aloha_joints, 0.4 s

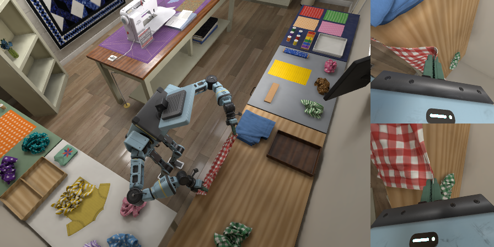R joints 109 63 -77 118 -123 62 -44, 589 -267 165, 69 18 -70, 68 19 71, 2. L joints 117 62 -86 107 90 -47 89, 593 233 165, 49 -50 -71, 50 -50 70, 2. Torso joints 374. Base. Camera 768 -647 1576, -33 46 -82, 87 49 -8
[2.050, 1.088, -1.505, 1.872, 1.575, -0.827, 1.561, 0.02, 1.910, 1.107, -1.341, 2.066, -2.142, 1.076, -0.776, 0.02, 0.374, 0.000, 0.000, 0.000]

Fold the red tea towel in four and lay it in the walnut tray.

[2.052, 0.967, -1.511, 1.654, 1.654, -0.829, 1.431, 0.02, 1.922, 0.999, -1.347, 1.865, -2.110, 1.034, -0.876, 0.01, 0.374, 0.000, 0.000, 0.000]
